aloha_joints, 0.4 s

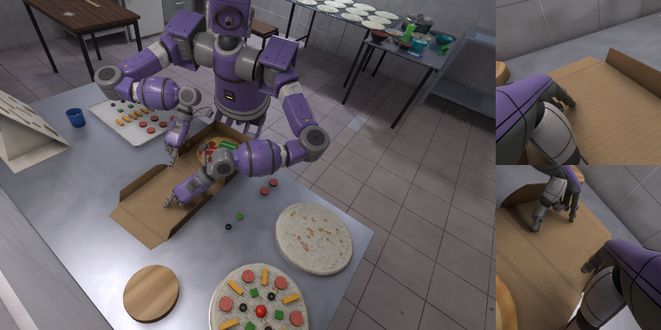R joints 99 32 -90 138 38 -106 97, 379 -45 47, -3 -7 -100, 100 1 -3, 70, tips 18 -12 123, 15 102 125, 6 43 74, -10 41 66. L joints 95 46 -84 105 62 -42 49, 523 49 14, -14 -35 -93, -93 37 0, 71, tips 15 13 122, 15 -104 124, 6 -43 74, -10 -40 66. Torso joints 407. Base. Camera 959 380 759, -67 -18 -72, -38 92 12
[1.652, 0.811, -1.459, 1.831, 1.077, -0.741, 0.860, 0.74, 0.015, 0.013, 0.122, 0.015, -0.104, 0.124, 0.006, -0.043, 0.074, -0.010, -0.040, 0.066, 1.729, 0.550, -1.570, 2.416, 0.658, -1.859, 1.700, 0.73, 0.018, -0.012, 0.123, 0.015, 0.102, 0.125, 0.006, 0.043, 0.074, -0.010, 0.041, 0.066, 0.407, 0.000, 0.000, 0.000]

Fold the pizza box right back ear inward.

[1.642, 0.800, -1.474, 1.810, 1.084, -0.749, 0.852, 0.59, 0.010, 0.007, 0.123, 0.013, -0.091, 0.127, 0.006, -0.043, 0.075, -0.010, -0.040, 0.066, 1.725, 0.528, -1.547, 2.332, 0.607, -1.805, 1.695, 0.75, 0.014, -0.014, 0.122, 0.015, 0.105, 0.124, 0.006, 0.044, 0.074, -0.010, 0.041, 0.066, 0.406, 0.000, 0.000, 0.000]
